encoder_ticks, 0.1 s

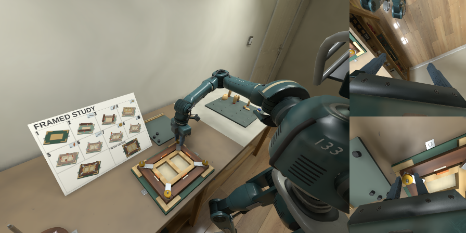R joints 82 66 -96 112 -99 79 -164, 407 -300 861, 0 0 -100, -52 86 0, 34. L joints -19 123 29 124 120 -78 44, 348 290 1056, 0 0 -100, 0 100 0, 110. Torso joints 379. Base. Camera 482 296 1432, -6 -82 -57, -100 3 6
2977,2795,954,3324,927,2943,188,34,1833,3450,2373,3454,3410,1161,2549,110,379,0,0,2048

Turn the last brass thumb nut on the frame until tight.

2959,2796,975,3324,922,2950,520,17,1833,3450,2373,3454,3410,1161,2549,110,379,0,0,2048
